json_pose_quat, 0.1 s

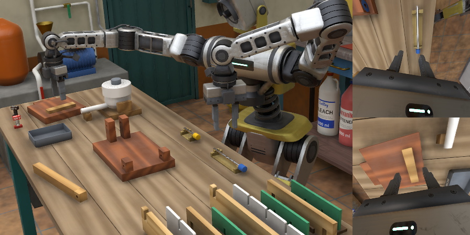R 340 -661 926, 0 0 -100, 24 97 0, 58. L 360 124 987, 0 0 -100, -77 64 0, 42. Base. Camera 1478 932 1572, -69 -62 -37, -64 76 -6
{"right": {"position": [0.340, -0.661, 0.926], "rotation": [0.001, -0.119, -0.993, -0.001], "gripper": 0.058}, "left": {"position": [0.360, 0.124, 0.987], "rotation": [0.001, 0.426, -0.905, 0.002], "gripper": 0.042}, "base": [0.000, 0.000, 0.000]}

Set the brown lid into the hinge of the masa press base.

{"right": {"position": [0.340, -0.660, 0.927], "rotation": [0.001, -0.119, -0.993, 0.000]}, "left": {"position": [0.355, 0.148, 0.955], "rotation": [0.002, 0.496, -0.868, 0.000]}}
